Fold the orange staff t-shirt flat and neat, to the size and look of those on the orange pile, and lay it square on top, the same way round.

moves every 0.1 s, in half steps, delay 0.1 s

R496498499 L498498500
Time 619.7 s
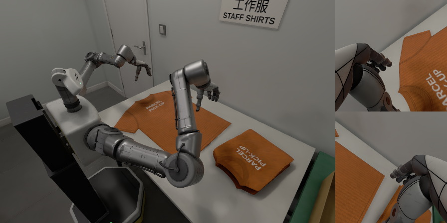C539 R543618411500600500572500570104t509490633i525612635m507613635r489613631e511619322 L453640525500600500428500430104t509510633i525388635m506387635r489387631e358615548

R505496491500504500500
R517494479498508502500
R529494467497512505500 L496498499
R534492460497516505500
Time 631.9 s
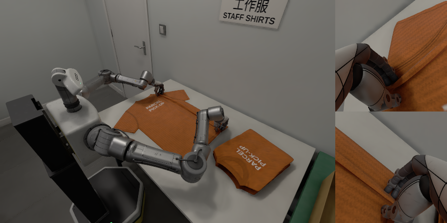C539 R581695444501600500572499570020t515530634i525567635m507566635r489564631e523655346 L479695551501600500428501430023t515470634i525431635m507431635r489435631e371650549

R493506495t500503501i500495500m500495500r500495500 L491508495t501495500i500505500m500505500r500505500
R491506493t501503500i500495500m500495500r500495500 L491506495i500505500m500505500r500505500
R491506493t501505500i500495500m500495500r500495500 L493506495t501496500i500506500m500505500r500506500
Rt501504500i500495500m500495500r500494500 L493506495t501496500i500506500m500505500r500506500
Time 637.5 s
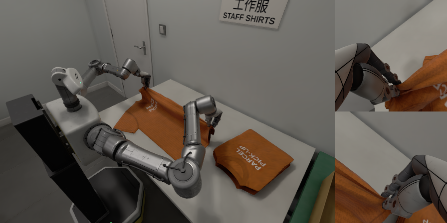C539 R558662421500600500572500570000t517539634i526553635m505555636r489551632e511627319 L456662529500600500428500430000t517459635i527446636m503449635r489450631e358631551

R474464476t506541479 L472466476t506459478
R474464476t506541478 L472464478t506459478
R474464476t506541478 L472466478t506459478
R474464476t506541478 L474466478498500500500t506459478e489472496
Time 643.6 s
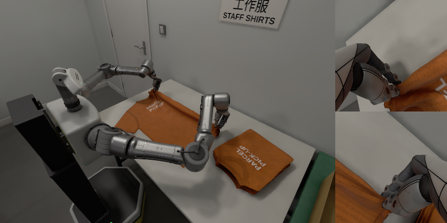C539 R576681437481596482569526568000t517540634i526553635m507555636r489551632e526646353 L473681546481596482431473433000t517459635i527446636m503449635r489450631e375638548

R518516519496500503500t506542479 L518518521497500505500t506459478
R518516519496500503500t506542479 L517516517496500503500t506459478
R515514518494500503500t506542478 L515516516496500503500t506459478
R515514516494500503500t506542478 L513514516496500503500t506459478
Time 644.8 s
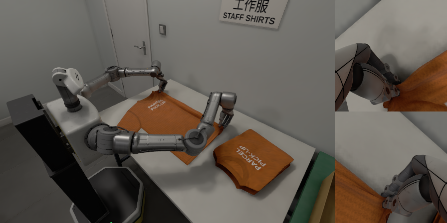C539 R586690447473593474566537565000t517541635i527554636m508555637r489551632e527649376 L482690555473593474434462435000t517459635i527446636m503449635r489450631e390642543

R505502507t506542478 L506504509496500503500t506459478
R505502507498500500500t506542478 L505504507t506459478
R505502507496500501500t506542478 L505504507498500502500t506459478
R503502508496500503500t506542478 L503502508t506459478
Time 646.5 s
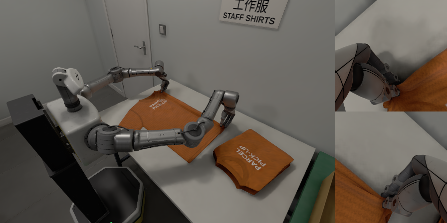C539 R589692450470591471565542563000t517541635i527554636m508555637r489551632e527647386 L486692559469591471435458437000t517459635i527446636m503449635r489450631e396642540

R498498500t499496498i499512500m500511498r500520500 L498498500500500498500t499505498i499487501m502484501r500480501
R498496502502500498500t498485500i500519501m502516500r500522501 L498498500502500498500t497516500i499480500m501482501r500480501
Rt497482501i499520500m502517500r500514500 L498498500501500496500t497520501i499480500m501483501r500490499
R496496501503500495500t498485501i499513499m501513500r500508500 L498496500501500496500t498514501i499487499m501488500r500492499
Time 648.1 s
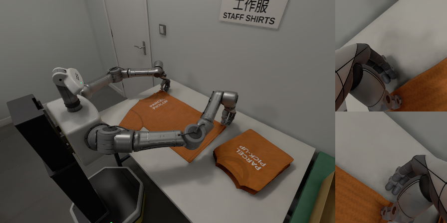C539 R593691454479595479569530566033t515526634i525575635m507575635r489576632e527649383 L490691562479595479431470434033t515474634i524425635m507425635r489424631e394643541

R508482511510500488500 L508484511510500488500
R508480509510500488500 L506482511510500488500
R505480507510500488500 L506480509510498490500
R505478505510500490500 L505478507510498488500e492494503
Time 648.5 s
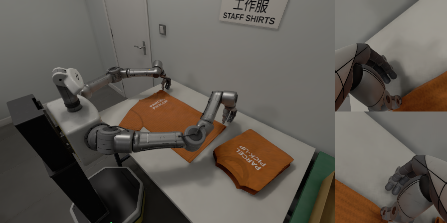C539 R595688457486598486570520568033t515526634i525575635m507575635r489576632e527649381 L492688565486598486430480432033t515474634i524425635m507425635r489424631e392643542

R503476506510500490500e500496486 L505476503510500488500
R501472504510500490500 L501474504510500490500
R498472502510500490500 L500476500509500490500
R498476500509500492500 L498476500509500490500
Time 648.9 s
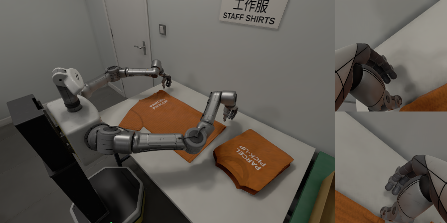C539 R597684458494600493571509569033t515526634i525575635m507575635r489576632e527649376 L494684567494600493429491430033t515474634i524425635m507425635r489424631e389641543

R498478500507500493500 L498478500507500493500
R498478498507500493500 L496480501505500493500
R496482501505500495500 L498484500505500495500
hold
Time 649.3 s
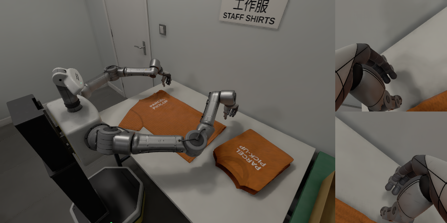C539 R597680458499600499572502570033t515526634i525575635m507575635r489576632e527649372 L494679567499600499429498430033t515474634i524425635m507425635r489424631e387641545

L498496498
hold
hold
hold
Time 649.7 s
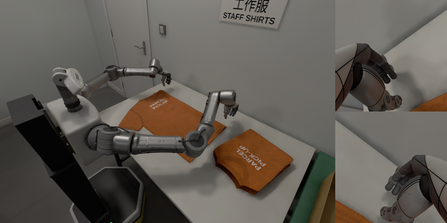C539 R597679458500600500572500570033t515526634i525575635m507575635r489576632e527649372 L494678567500600500429500430033t515474634i524425635m507425635r489424631e387640545

hold
Re499498506 L496500501e504498497
R498498498e499496506 Le504496497
Re499494506 Le506494497
Re497492505 Le506492497
Re497492505 Le506492497
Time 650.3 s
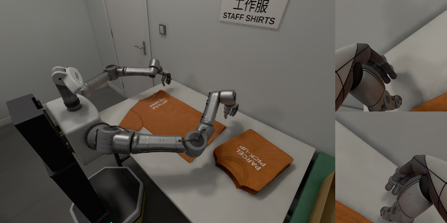C539 R597678458500600500572500570033t515526634i525575635m507575635r489576632e527648371 L494678567500600500429500430033t515474634i524425635m507425635r489424631e386639545

Re497488505 Le506490497
R496500501e497488507 L498500498e506492497
Re497486507 Le506488497
Re497486507 Le504488497
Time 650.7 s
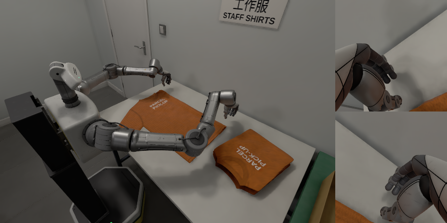C539 R598679458500600500572500570033t515526634i525575635m507575635r489576632e527645371 L494679567500600500429500430033t515474634i524425635m507425635r489424631e386637545

Re497484507 Le506488497
Re497484507 Le505488495
Re495484507 Le505488495
Re495482509 Le505486495
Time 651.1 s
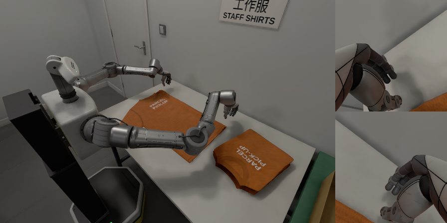C539 R597679458500600500572501570033t515526634i525575635m507575635r489576632e527641370 L494679567500600500429500430033t515474634i524425635m507425635r489424631e386634545

Re495480509 Le505484495
Re495482509 Le505484495
Re495484509 Le505486493
Re496482511 Le507486493
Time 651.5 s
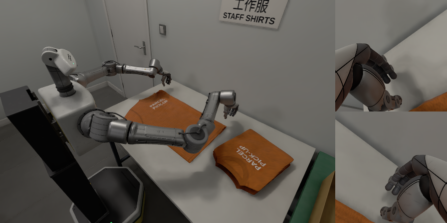C539 R597679458500600500572501570033t515526634i525575635m507575635r489576632e526637370 L494679567500600500429500430033t515474634i524425635m507425635r489424631e386630544

Re496482511 Le507486493
Re496482511 Le507486493
Re494482511 Le507486493
Re494480513 Le507484491
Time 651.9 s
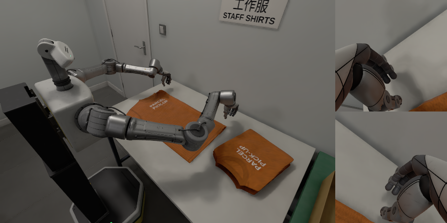C539 R597679458500600500572501570033t515526634i525575635m507575635r489576632e525633370 L494679567500600500429500430033t515474634i524425635m507425635r489424631e386626543

Re494480513 Le507482491
Re494480513 Le509484490
Re494482513 Le509484490
Re494482515 Le509484490
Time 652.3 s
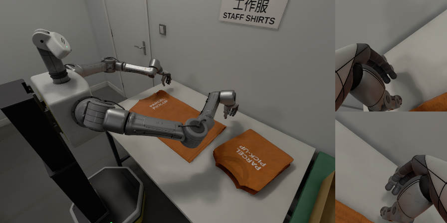C539 R597679458500600500572501570033t515526634i525575635m507575635r489576632e524629371 L494679567500600500429500430033t515474634i524425635m507425635r489424631e386623542

Re493482515 Le509484490
Re493480517 Le508484488
Re493478517 Le510484488
Re493478517 Le510484488
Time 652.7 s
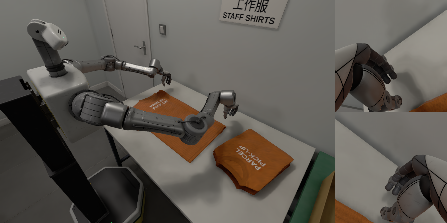C539 R597679458500600500572501570033t515526634i525575635m507575635r489576632e523625372 L494679567500600500429500430033t515474634i524425635m507425635r489424631e386619541

R496496499e493480517 Le510484488
Re493484517 Le508488488
Re495488517 Le509492490
hold
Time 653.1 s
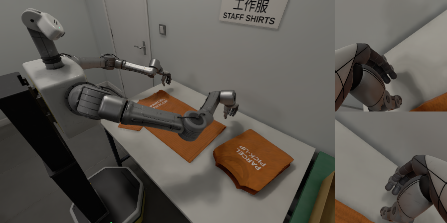C539 R597679458500600500572501570033t515526634i525575635m507575635r489576632e522620373 L494679567500600500429500430033t515474634i524425635m507425635r489424631e387615539

Re498494514 L498494500e507494495
Le507498493
hold
R496496501
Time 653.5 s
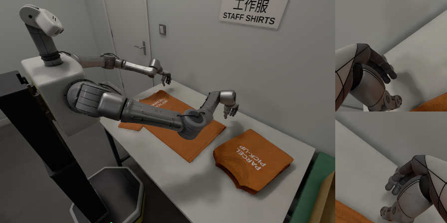C539 R597679458500600500572501570033t515526634i525575635m507575635r489576632e521619374 L495678567500600500429500430033t515474634i524425635m507425635r489424631e387614539

L496498499
hold
hold
R493494495t500499500i500501500m500501500r500501500 L493496497t500501500i500499500r500499500
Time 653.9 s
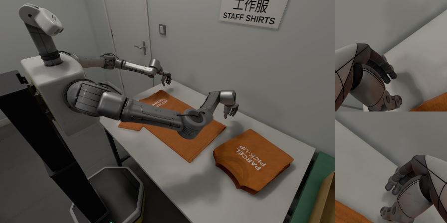C539 R597679458500600500572501570033t515526634i525575635m507575635r489576632e521619374 L494679567500600500429500430033t515474634i524425635m507425635r489424631e387614538

R476492480t499496500i500504500m500504500r500504500 L478494479t499504500i500496500m500496500r500496500
R459490462t499492500i500508500m500508500r500508500 L459492460t499507500i500493500m500493500r500492500
R445490449t498490500i500510500m500510500r500510500 L444490445t498510500i500490500m500490500r500490500e452502518
R437488442t498489500i500511500m500511500r500511500 L439488439t498511500i500489500m500489500r500489500
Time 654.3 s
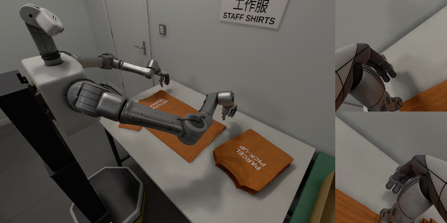C539 R592678454500600499572500570043t514521634i525581635m507581635r489581632e521619367 L489678562500600500429500430043t514478634i524420635m507420635r489419631e383615540

R433490438 L434492434
R428492435 L431494431
R426494434 L429494429
R425496432 L429496427e451506508
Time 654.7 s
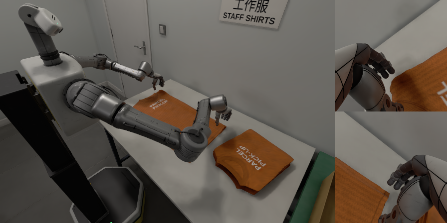C539 R579676441501600500572500570061t512512634i525590635m507590635r489590632e518619348 L476676548501600501429501430061t512488634i525410635m507410635r489410631e370617543

R425498432 L429498427e454506506
R428500433 L429502429e458508503
R430504435 L431506431
R433508438 L434508432
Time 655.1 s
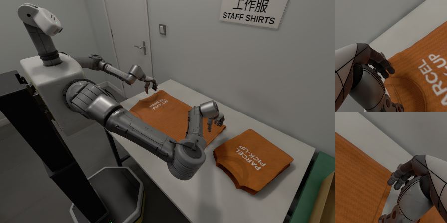C539 R564676427501600500572500570061t512512634i525590635m507590635r489590632e512616330 L462676534501600501429501430061t512488634i525410635m507410635r489410631e360618545

R438510444 L439512437
R443512449500500500500e473480448 L444514445
R448516454 L451518452
R454518457 L456520455
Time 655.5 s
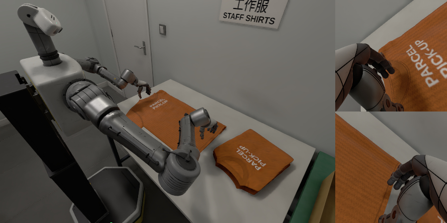C539 R552679416501600500572499570061t512512634i525590635m507590635r489590632e506613316 L450679521501600500429501430061t512488634i525410635m507410635r489410631e352623543

R461522464 L461522460e485518493
R466522469 L468522467
R471522474 L473524474
R476522480 L476522480
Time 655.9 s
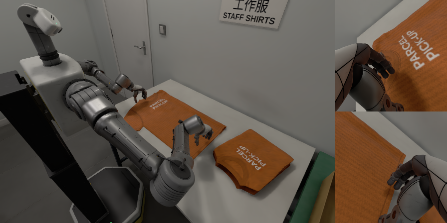C539 R545683409501600500572499570061t512512634i525590635m507590635r489590632e501612309 L443683514500600500429500430061t512488634i525410635m507410635r489410631e348627541

R481522485 L479522483
R484520489 L485522486500502500500
R488518490 L488522490
R491518493 L491516493
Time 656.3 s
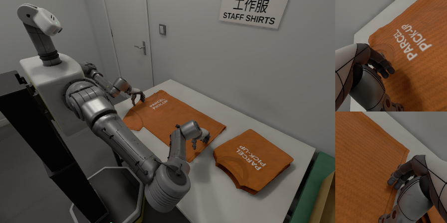C539 R542688405501600500572500570061t512512634i525590635m507590635r489590632e498614306 L440688510500600500428500430061t512488634i525410635m507410635r489410631e346631539

R493510497 L493510497
hold
hold
hold
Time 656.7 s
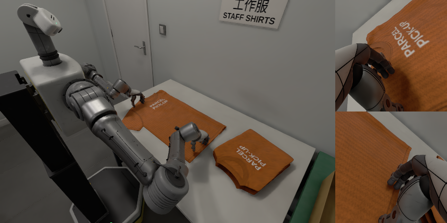C539 R541690405500600500572500570061t512512634i525590635m507590635r489590632e496616306 L439690510500600500428500430061t512488634i525410635m507410635r489410631e345633538

R498502500 L496504501
R498510500 L494510503
R498514500 L495514505
R498512500502498500500 L495514505
R498506500
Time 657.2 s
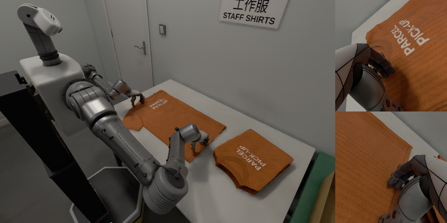C539 R541692405500600500572500570061t512512634i525590635m507590635r489590632e496617306 L439692510500600500428500430061t512488634i525410635m507410635r489410631e344633538

R498502498500500500500
R498498498
hold
L498500500
R498498500 L498502500
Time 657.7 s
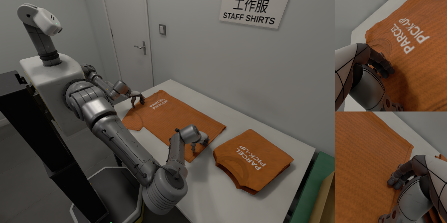C539 R541693405500600500571500570061t512512634i525590635m507590635r489590632e496618306 L439693510500600500428500430061t512488634i525410635m507410635r489410631e343634538

R498500500 L498504500
R498502500 L498504500
L498504498
L498504498
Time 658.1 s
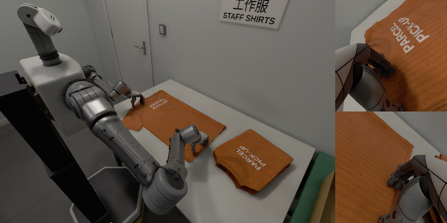C539 R541694405500600500571500570061t512512634i525590635m507590635r489590632e496618306 L439694511500600500428500430061t512488634i525410635m507410635r489410631e343634537

R498500500 L498506500
L498506500
R498500500
R498500500
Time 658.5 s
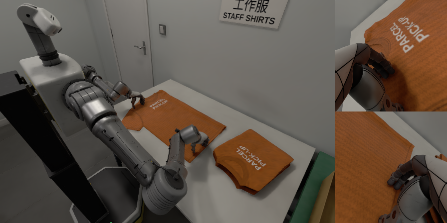C539 R541694405500600500571500570061t512512634i525590635m507590635r489590632e495619306 L439695511500600500428501430061t512488634i524411635m507411635r489410631e343635537

hold
R498500500 Li501500501
R498500498 Lt500499500
Lm500499501
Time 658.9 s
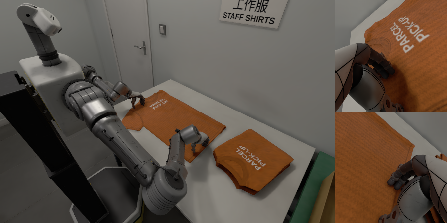C539 R541695405500600500571500570061t512512634i525590635m507590635r489590632e495619306 L439695511500600500428501430061t512489634i525411636m507411635r489410631e343635537

R498500500 Li501499500
Lm500498501
hold
hold
R496500501502500500500 L496504499500500500500
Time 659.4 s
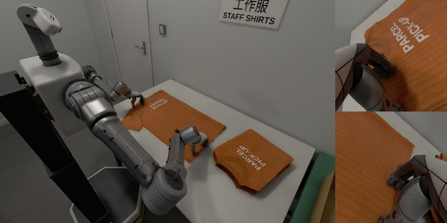C539 R541695405500600500571500570062t512512634i525590635m507590635r489590632e495619307 L439695511501600501428501430061t512488634i525411636m507411635r489410631e343635537

R496500501502500498500
R498502498502500498500 L496504499500500500500t500499500i500499499m499498500
hold
hold
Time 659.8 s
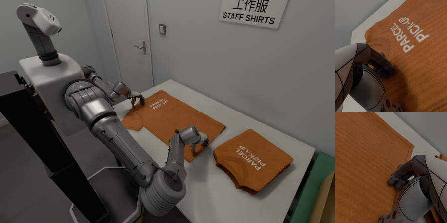C539 R541695405501600501571498570062t512512634i525590635m507590635r489590632e495620306 L439695510501600501428501430061t512488634i525410635m506410635r489410631e343635537

R498502500 L498506500m500499500
L498504500
Rt500500499 Li500500501
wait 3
Rt500503500i500498500m500498500r500498500 Lt500498500i500502500m500501500r500502500
R500502502t501506501i500495500m500495500r500495500 L498504502t501495500i500505500m500505500r500505500
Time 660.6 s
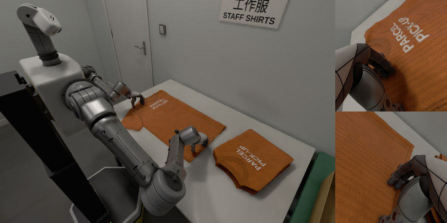C539 R541695405501600501571498570062t512512633i525590635m507590635r489590632e495620306 L439695511501600501428501430062t512488634i525410636m506410635r489410631e343635537

R503502504 L501504504
R503502506i500495500m500495500r500495500 L503504504i500505500m500505500r500505500
R503502506t501504500i500495500m500495500r500495500 L503504504t501496500i500505500m500505500r500505500
R503502506t501504500i500495500m500495500r500494500 L503504504t501496500i500505500m500505500r500505500
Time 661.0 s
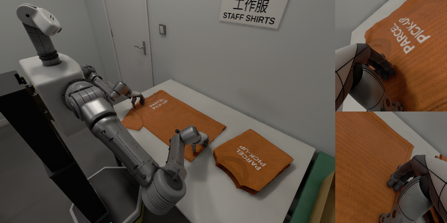C539 R542695406501600501571498570053t513515634i525585635m507584635r489585632e495620307 L439695511501600501428501430054t513485634i525415636m506415635r489415631e344635537

R503504506i500495500m500495500r500494500 L503504504t501496500i500506500m500505500r500505500
R503502506t501504500i500495500m500495500r500494500 L503506504t501496500i500506500m500505500r500505500
R503502504t501505500i500496500m500495500r500494500 L503506506t501496500i500506500m500505500r500505500
R503504506t501505500i500496500m500495500r500494500 L503506506t501496500i500506500m500505500r500505500
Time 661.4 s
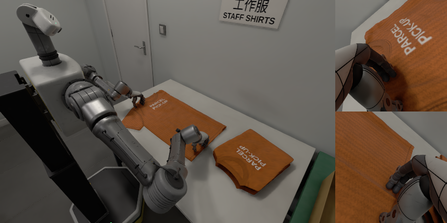C539 R543695407501600501571499570045t513517634i525579635m507578635r489577632e496620308 L440695512501600501428501430045t513482634i525421636m506421635r489422631e344635537

R503504506t501505500i500496500m500495500r500494500 L503506506t501495500i500506500m500505500r500505500
R503502506t501505500i500496500m500495500r500494500 L501506504t501495500i500506500m500504500r500505500
R503502504t501505500i500496500m500495500r500494500 L501506504t501495500i500506499m500504500r500505500
R503504504t501505500i500496500m500495500r500494500 L503506504t501495500i500506499m500504500r500505500
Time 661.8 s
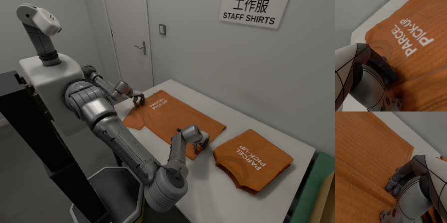C539 R544695408501600501571499570037t514521634i525574635m507573635r489570632e496621309 L441695513501600501428501430035t514479634i525427636m506427635r489428631e345634537

R503504506t501505500i500496500m500495500r500494499 L503506506t501495500i500506500m500504500r500505500
R505502505t501506500i500496500m500495500r500494499 L503504506t501495500m500504500r500505500
R505502505t501506500i500496500m500495500r500494500 L503504506t501495500i500504500m500504500r500505500
R505504505t501506500i500496500m500495500 L503504506t501495500i500505500m500504500r500505500
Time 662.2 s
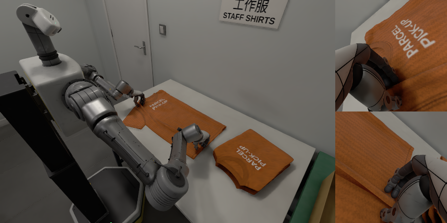C539 R545695409501600501571499570027t514524634i525569635m507567635r489562631e497621310 L442695514501600501428501430026t514475634i525434635m506432635r489434631e345634538

R503502504t501506500i500496500m500495500r500495500 L503506506t501495500i500505500m500504500r500505500
R503502504t501506500i500496500m500495500r500494500 L503506506t501495500i500505500m500504500r500505500
R503502506t501507500i500496500m500495500r500494500 L503506506t501494500i500505500m500504500r500505500
R503502506t501507500i500495500m500495500r500495500 L503504506t501494500i500505500m500504500r500505500
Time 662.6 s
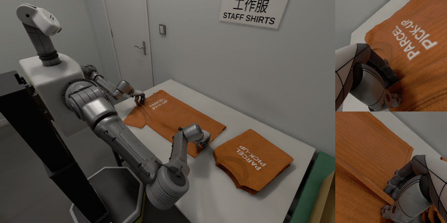C539 R546695409501600501571498570017t515529634i525564635m507561635r489556632e498622311 L443695515501600501428501430016t515471634i525440635m506437635r489440631e346634538

R503502506t501507500i500496500m500495500 L503504504t501494500i500505500m500504501r500505500
Rt501507500i500495500m500495500 L500506502t501494500i500505500m500504501r500505500
R500504502t501507500i500495500m500494500r500499500 Lt501494500i500505499m500504500r500505500
Rt501507500i500495500m500495500 Lt501494500m500505500
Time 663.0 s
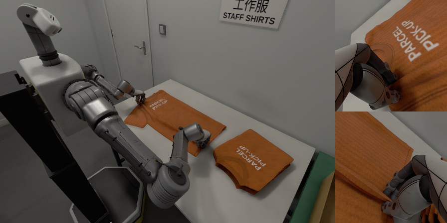C539 R546695410501600501571498570006t516535635i525558635m507555636r489552632e498622311 L444695516501600501428501430005t516465634i525446636m506442636r489446632e346634538

Rt501508499i499495499 Lt500498500m500505500
R498504498t501504499i499494499 L498506500m500506499
R498504498t502514496i498495498m499495497 Lt501489497i498504499m500503498
Rt503529489i497487494m499490495 Lt503473490i496512495m500506496
